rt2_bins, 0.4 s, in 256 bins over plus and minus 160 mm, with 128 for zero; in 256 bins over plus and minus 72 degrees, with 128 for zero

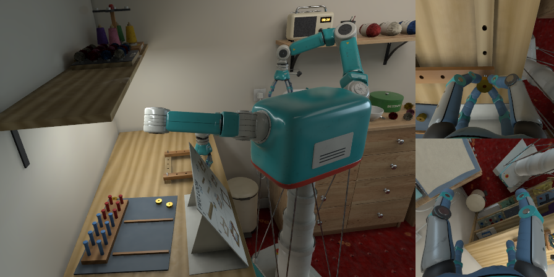R 430 -198 310, 0 0 -100, 0 100 0, 126, tips 0 -73 123, 72 0 123, 0 72 123, -72 0 123. L 317 328 69, 0 0 -100, 43 -90 1, 20, tips 0 16 122, 17 0 122, 0 -17 122, -17 0 122. Base. Camera -775 791 792, 82 -37 -44, -43 -90 -5

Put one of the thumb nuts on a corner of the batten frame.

0 128 128 128 128 128 128 0 128 128 128 128 128 128 128 128 128 128 128 128 128 127 121 128 128 128 244 128 128 128 128 128 128 128 128 128 128 128 128 128 128 128
